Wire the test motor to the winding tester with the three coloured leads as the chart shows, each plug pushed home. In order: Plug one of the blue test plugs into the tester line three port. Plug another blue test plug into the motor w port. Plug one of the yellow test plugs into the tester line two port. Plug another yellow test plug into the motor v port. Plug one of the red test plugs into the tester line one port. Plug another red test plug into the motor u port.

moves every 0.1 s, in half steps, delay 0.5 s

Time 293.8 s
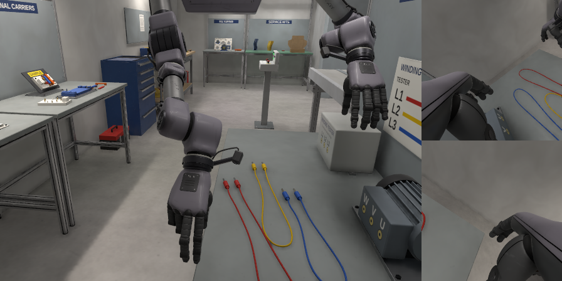C521 R494606376499600496478495403089t515495624i525598626m505599625r489540566l473538559e471518468 L590555432500600500512500599096t515512623i526395624m505394625r484394622l460398603e628512530

R408546572477512494500t500510500i499489500m500489500
R415542579479508493500t500509500i499489500m500489500
R421536582482506493500t500509500i499494500m500495500
R429530585486504491500t500503500i500495500m500495500
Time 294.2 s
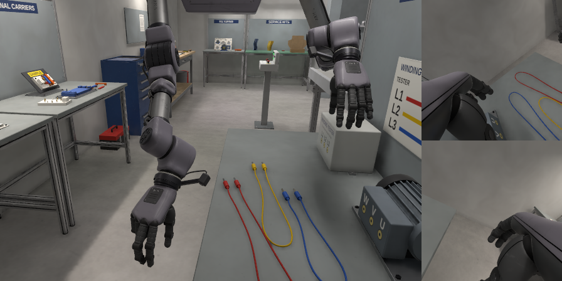C521 R471621385497598479457480412062t515508625i524585626m505585625r489540566l473538559e465528480 L583555433500600500512500599096t515512623i526395624m505394625r484394622l460398603e610527532

R433526586489502488500t500504500
R435524594492498486500t500503499i500496499m500497499
R442520595496498484500t500509498i500495499m500495499r500501498l500500498
R446516599500498483500t500501500i500501500m500501500r500501500l500499500
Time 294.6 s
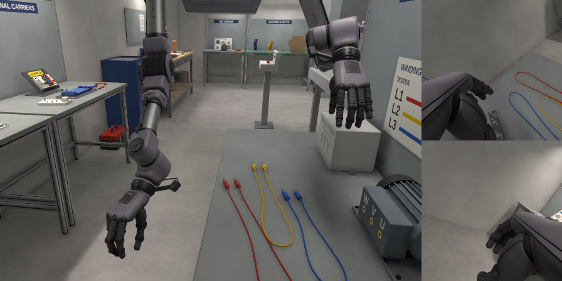C521 R451631399499593464448469420036t515520625i523571626m505571625r489540566l473538559e459536495 L583555433500600500512500599096t515512623i526395624m505394625r484394622l460398603e609527532

R450514598503496483500i500502500m500501500l500500501
R457512585504496487500m500502501r500500501l500500501e483500563
R472506557504498493500e508500537
R489502535503500494500e511500523
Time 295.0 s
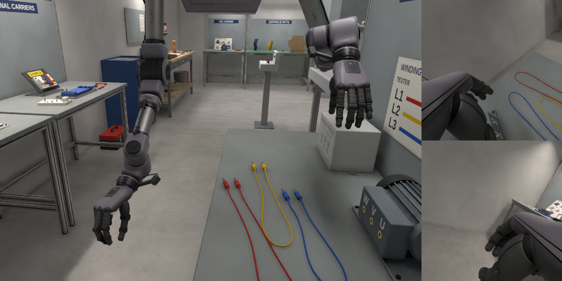C521 R437637417506590457445467423025t515526625i522566626m505566625r489540566l473538559e454541511 L583555433500600500512500599096t515512623i526395624m505394625r484394622l460398603e609527532

R490500530503500494500e501498521
R485502534504500496500e494498523
R485502534504500496500
R484502544507502493500
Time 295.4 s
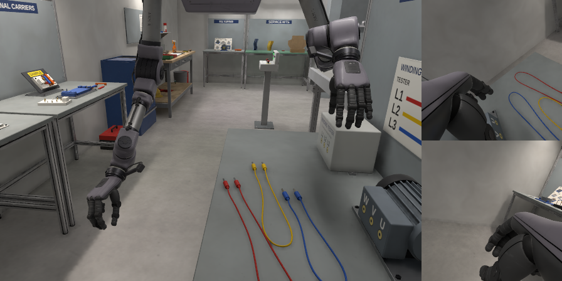C521 R426640438517590459444475421024t515528624i522566625m505566625r489541566l473538560e447542527 L582555433500600500512500599096t515512623i526395624m505394625r484394622l460398603e609527532

R470500573513502490500
R461498595517502489500
R460494605520504489500
R458490601521508491500
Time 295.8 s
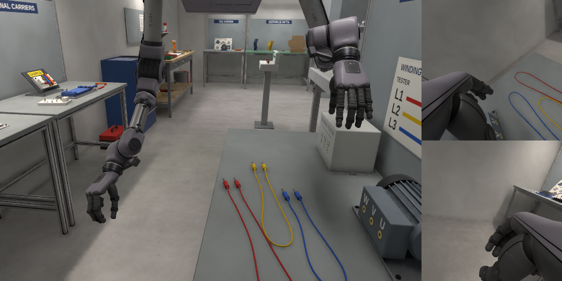C521 R424641446521590462443480420024t515527625i522567625m505566626r489541566l473538559e447541533 L583555433500600500512500599096t515512623i526395624m505394625r484394622l460398603e609527532

R458486601524510493500
R458482601526512495500
R460478594523514498500
R457472591523516500500
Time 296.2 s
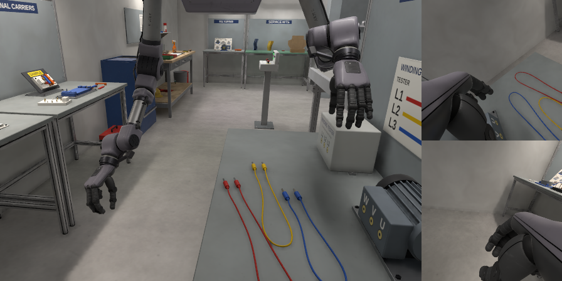C521 R419641458526591469442489420024t515527625i522567625m505566626r489541566l473538559e444539543 L583555433500600500512500599096t515512623i526395624m505394625r484394622l460398603e609527532

R460468586520518503500
R460464580518520507500
R463458574515520510500
R465454564510518513500
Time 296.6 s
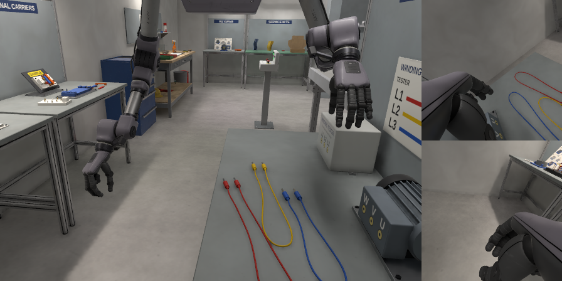C521 R409638483530594484436508423024t515527625i522567625m505566626r489541566l473538559e438534559 L583555433500600500512500599096t515512623i526395624m505394625r484394622l460398603e609527532

R466450560507518516500
R472448552504518516500
R478442541498518516500
R481442532495516515500
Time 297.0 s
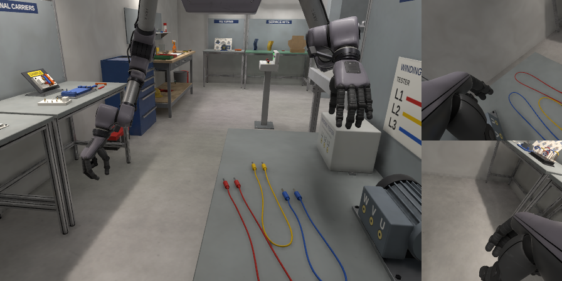C521 R400631502526596496426517434024t515527625i522567625m505566626r489541566l473538559e432525572 L583555433500600500512500599096t515512623i526395624m505394625r484394622l460398603e609527532

R488452522493512513500
R494464511491508508500
R498476507494504506500
R499486504496502504500
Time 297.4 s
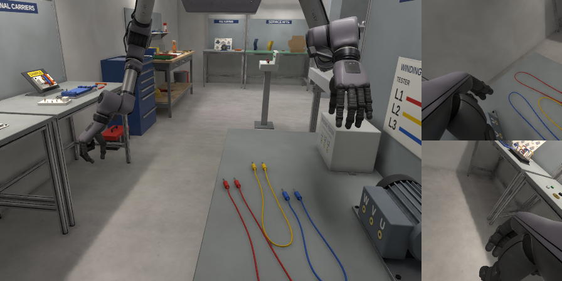C521 R393621515515599499417512446024t515527625i522567625m505566626r489541566l473538559e426513583 L583555433500600500512500599096t515512623i526395624m505394625r484394622l460398603e609527532

hold
hold
hold
R500500500
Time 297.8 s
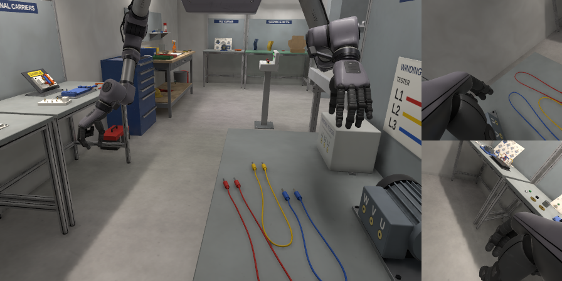C521 R390610520506600493412502453024t515527625i522567625m505566626r489541566l473538559e422504589 L583555433500600500512500599096t515512623i526395624m505394625r484394622l460398603e609527532

B500500503
B499499507
B498499512
B497498516
B497498521
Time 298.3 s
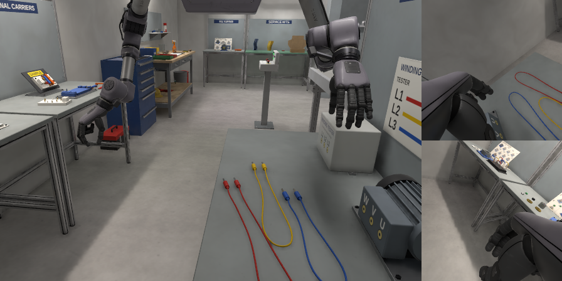C521 R390608520504600491411499454024t515527625i522567625m505566626r489541566l473538559e421502590 L583555433500600500512500599096t515512623i526395624m505394625r484394622l460398603e609527532

B496497525
B496497530
B495496534
B494496537
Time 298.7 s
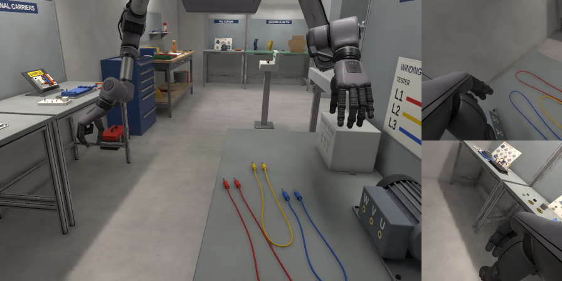C521 R390608518504600491412499452024t515527625i522567625m505566626r489541566l473538559e419502589 L584555434500600500510500599096t515512623i526395624m505394625r484394622l460398603e609527535

B494496541
B493495546
B493494549
B492494553
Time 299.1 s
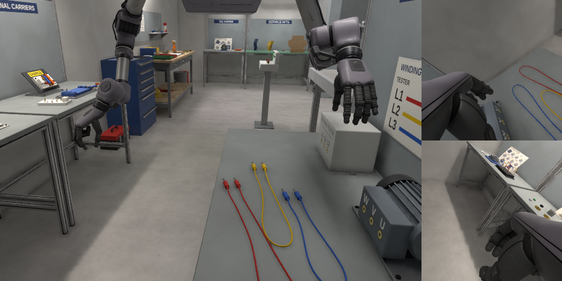C521 R390608511505600492416499446024t515527625i522567625m505566626r489541566l473538559e414502584 L590555442500600500503500600096t515512623i526395624m505394625r484394622l460398603e607527543

B492494556
B491494559
B491493563
B490493566
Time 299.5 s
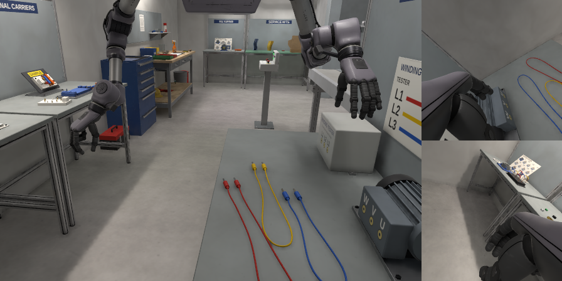C521 R391608499505600492423499436024t515527625i522567625m505566626r489541566l473538559e407502575 L598555454500600500491500600096t515512623i526395624m505394625r484394622l460398603e603527557

B490492569
B490492571
B489492574
B488491577
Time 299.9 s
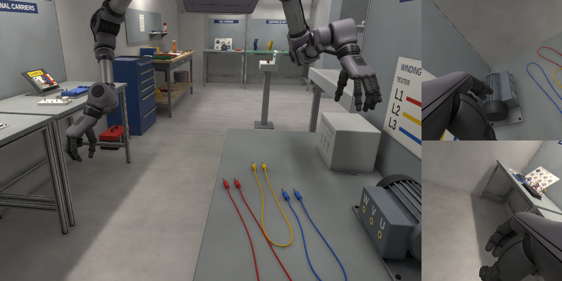C521 R395608484507600493434499424024t515527625i522567625m505566626r489541566l473538559e399502560 L607555473500600500475500597096t515512623i526395624m505394625r484394622l460398603e595527576

B488491578
B489491581
B489491583
B488490583
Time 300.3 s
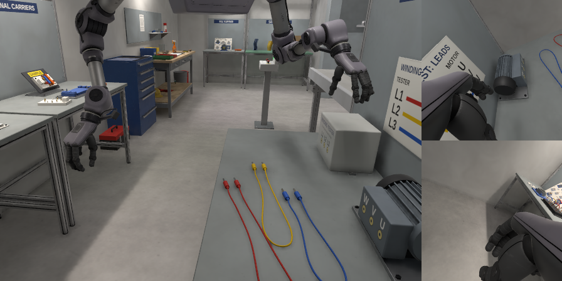C521 R403608468508600495449499414024t515527625i522567625m505566626r489541566l473538559e392502542 L613555495500600500458500591096t515512623i526395624m505394625r484394622l460398603e581527596

B487490587
B487490586
B487490586
B487490587
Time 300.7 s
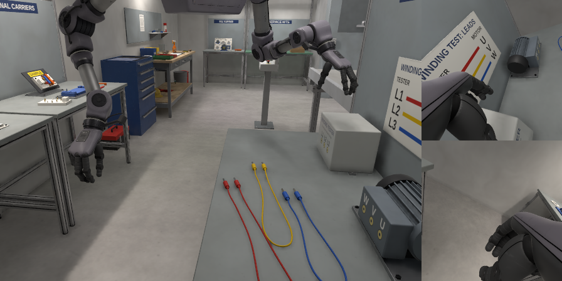C521 R416608450509600497470499405024t515527625i522567625m505566626r489541566l473538559e389502519 L614555524500600500439500579096t515512623i526395624m505394625r484394622l460398603e560527616

B488490589
B488490589
B487490590
B487490589
